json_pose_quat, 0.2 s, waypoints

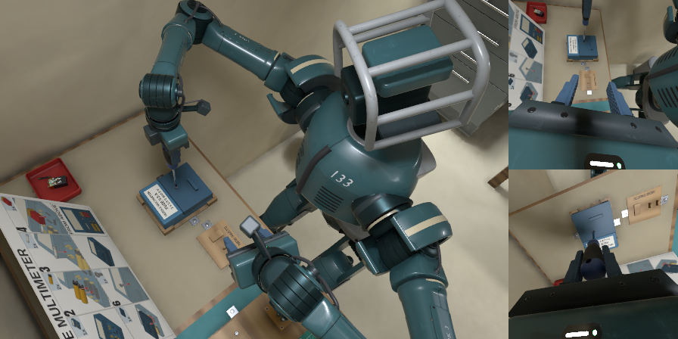R 405 -192 215, -1 1 -100, -18 98 1, 33. L 347 92 296, 1 -71 -71, -100 -1 0, 52. Base. Camera 496 311 970, -29 -44 -85, -91 41 10
{"right": {"position": [0.405, -0.192, 0.215], "rotation": [0.005, 0.092, -0.996, -0.007], "gripper": 0.033}, "left": {"position": [0.347, 0.092, 0.296], "rotation": [0.269, 0.656, -0.651, 0.272], "gripper": 0.052}, "base": [0.000, 0.000, 0.000]}

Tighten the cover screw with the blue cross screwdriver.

{"right": {"position": [0.405, -0.192, 0.208], "rotation": [0.002, 0.152, -0.988, -0.003], "gripper": 0.000}}
